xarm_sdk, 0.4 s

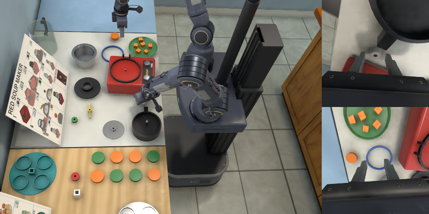R 461 -260 1012, 0 0 -100, -8 100 0, 41. L 359 79 886, 14 -31 -94, 91 42 0, 48. Base. Camera 442 945 2168, -11 -54 -83, -99 6 9
right.set_servo_cartesian([460.6, -259.8, 1012.4, 179.9, 0.1, -175.2])
right.set_gripper_position(315)
left.set_servo_cartesian([358.6, 79.3, 886.5, -179.7, 20.1, 115.0])
left.set_gripper_position(370)
base.move(0.0, 0.0, 0.0)

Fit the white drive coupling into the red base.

right.set_servo_cartesian([460.4, -259.9, 1012.4, 179.9, 0.1, -175.2])
left.set_servo_cartesian([358.2, 79.2, 876.9, -179.8, 20.1, 115.0])
